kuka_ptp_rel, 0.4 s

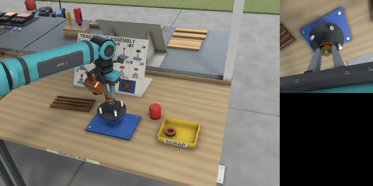R joints 21 -1 99 0 82 168, 604 -212 178, 0 0 -100, -16 -99 0, 27. Base. Camera -200 -740 863, 73 35 -59, 39 -92 -6

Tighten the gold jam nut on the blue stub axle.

PTP_REL {A1 0.02, A2 0.02, A3 -0.02, A4 0.03, A5 0.05, A6 -17.19}
GRIP(42.0)
